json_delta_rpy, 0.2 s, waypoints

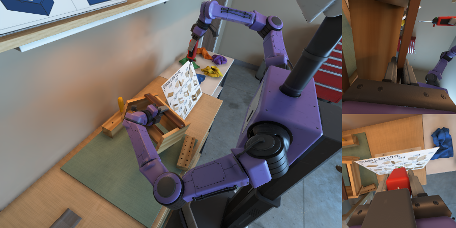R 532 -341 436, 26 0 -96, 0 -100 0, 46. L 500 30 247, -24 -93 -29, -22 -24 95, 16. Base. Camera 218 633 874, 27 -66 -70, -89 -45 9

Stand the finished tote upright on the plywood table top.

{"right": {"position": {"x": -2.3, "y": -0.1, "z": 1.8}, "rotation": {"roll": 0.0, "pitch": -0.1, "yaw": 0.0}, "grip": 0.38}, "left": {"position": {"x": -35.1, "y": 10.7, "z": 5.6}, "rotation": {"roll": 7.9, "pitch": -6.3, "yaw": -6.5}, "grip": 0.00}, "base": {"forward": -0.1, "left": 0.0, "turn_left": 0.0}}
